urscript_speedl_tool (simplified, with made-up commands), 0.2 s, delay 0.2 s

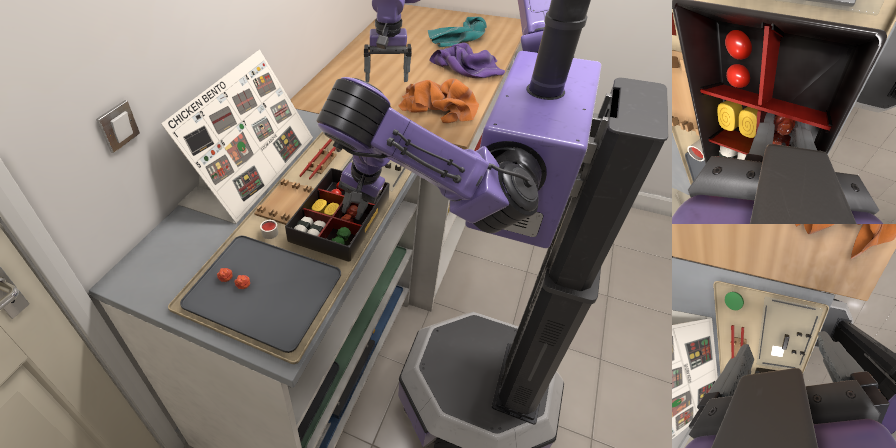R 113 634 1247, 0 100 0, 100 0 -6, 94. L 8 817 905, -22 97 11, 87 25 -42, 28. Base. Camera 850, -3 69 72, 100 4 0

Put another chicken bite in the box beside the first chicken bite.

right: speedl(in_tool([0.000, 0.000, 0.000, 0.00, 0.00, 0.00]), a=5)
right: rq_move(0)
left: speedl(in_tool([0.000, 0.002, -0.004, 0.00, 0.00, 0.00]), a=5)
left: rq_move(139)
set_base([0.000, 0.000, 0.00])
